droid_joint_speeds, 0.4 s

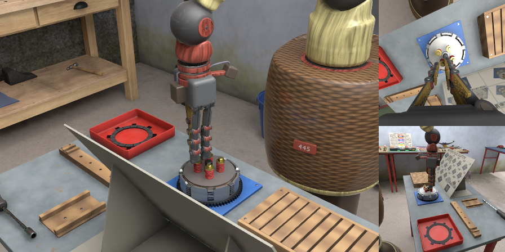R joints 17 9 39 102 0 30 11, 486 -137 106, -1 0 -100, 47 88 0, 16. Torso joints 271. Camera 1154 331 620, -71 -51 -49, -57 82 -3

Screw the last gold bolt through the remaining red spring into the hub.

[0.01, 0.00, 0.00, 0.00, 0.02, 0.00, -2.13, 0.88, 0.000]
